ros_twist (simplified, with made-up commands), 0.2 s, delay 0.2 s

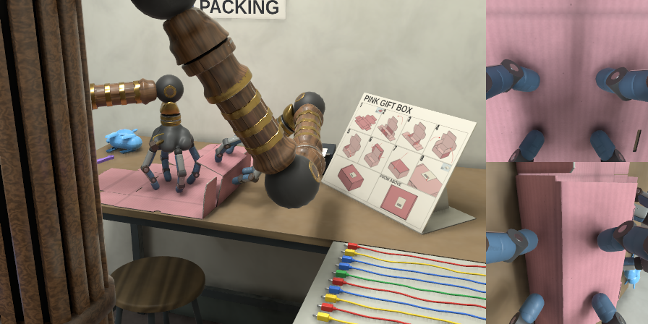R 617 -151 97, 0 76 -64, 70 46 54, 90, tips 0 -54 179, 55 1 179, 0 55 179, -53 1 178. L 618 47 20, 0 1 -100, -71 70 1, 85, tips 0 54 179, 52 1 178, 0 -51 177, -52 0 178. Base. Camera -822 -729 626, 89 34 -32, 35 -94 -1

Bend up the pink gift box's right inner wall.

right_twist: {linear: {x: 0.006, y: -0.208, z: 0.126}, angular: {x: -0.55, y: 0.00, z: 0.00}}
right_gripper: {position: 0.089}
right_thumb: {thumb_x: 0.000, thumb_y: 0.000, thumb_z: 0.000}
right_index: {index_x: 0.000, index_y: 0.000, index_z: 0.000}
right_middle: {middle_x: 0.000, middle_y: 0.000, middle_z: 0.000}
right_ring: {ring_x: 0.000, ring_y: 0.000, ring_z: 0.000}
left_twist: {linear: {x: -0.005, y: 0.017, z: 0.164}, angular: {x: -0.05, y: 0.01, z: -0.08}}
left_gripper: {position: 0.092}
left_thumb: {thumb_x: 0.000, thumb_y: 0.008, thumb_z: 0.002}
left_index: {index_x: 0.015, index_y: 0.001, index_z: 0.001}
left_middle: {middle_x: 0.000, middle_y: -0.005, middle_z: -0.001}
left_ring: {ring_x: -0.006, ring_y: 0.001, ring_z: 0.001}
cmd_vel: {linear: {x: 0.000, y: 0.000}, angular: {z: 0.00}}
